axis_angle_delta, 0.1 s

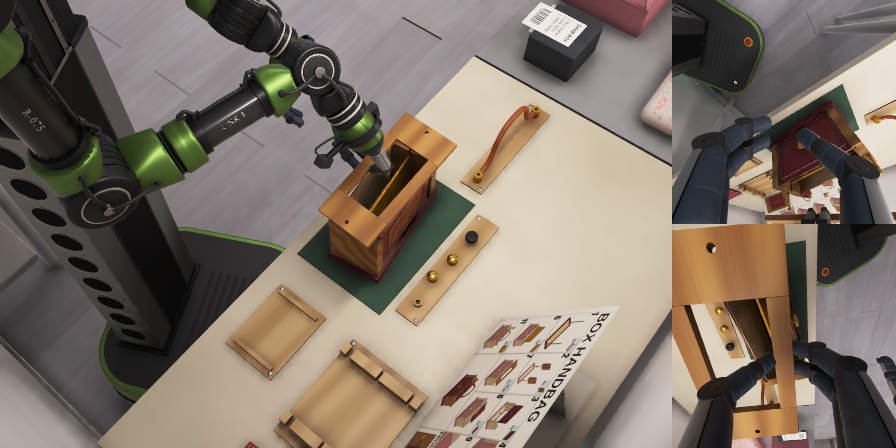R 426 46 994, 9 16 -98, -88 48 0, 14, tips 0 -16 145, 12 15 146, -12 15 146. L 295 161 954, 21 -20 -96, 91 40 12, 28, tips 0 23 145, 12 -22 146, -12 -22 146. Base. Camera 587 -662 2039, -15 48 -86, 97 23 -4

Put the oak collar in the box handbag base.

right position: -1.1 2.1 -2.1; rotation: -0.59 0.45 0.67 14.1; gripper: 0.0; thumb: 0.0 2.6 -1.3; index: 0.0 -2.1 -1.0; middle: 0.0 -2.1 -1.0
left position: 0.0 0.0 0.0; gripper: 2.8; thumb: 0.0 -0.1 0.0; index: 0.0 0.0 0.0; middle: 0.0 0.0 0.0
